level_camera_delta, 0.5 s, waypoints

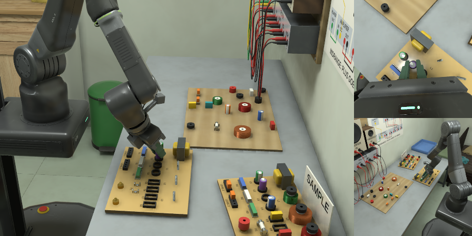R -46 695 1146, 38 86 35, 67 0 -74, 17. Base. Camera 735, 0 46 89, 100 -1 0

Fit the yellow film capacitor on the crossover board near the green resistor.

R500502500500500501515 B500500500
